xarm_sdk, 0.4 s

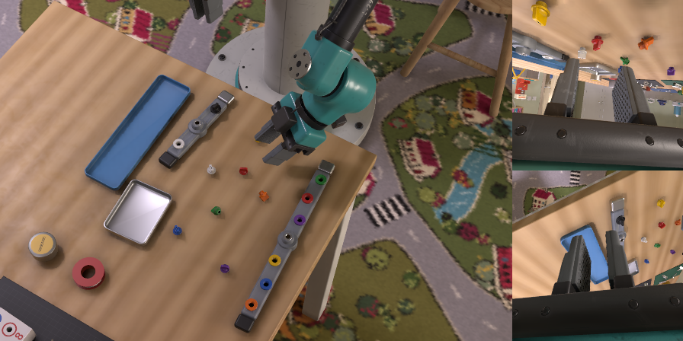R 492 -147 153, 27 20 -94, 45 84 30, 20. L 717 -1 69, 28 -60 -75, 91 42 0, 38. Camera 1473 47 1301, -50 -5 -87, -13 99 2
right.set_servo_cartesian([492.3, -147.5, 152.9, 162.1, 8.2, 149.4])
right.set_gripper_position(181)
left.set_servo_cartesian([717.1, -0.7, 68.6, 179.8, 41.5, 115.0])
left.set_gripper_position(342)

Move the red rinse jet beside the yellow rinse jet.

right.set_servo_cartesian([500.8, -149.5, 144.1, 172.8, 19.3, 173.8])
left.set_servo_cartesian([717.2, -0.7, 68.6, 179.8, 41.6, 115.0])
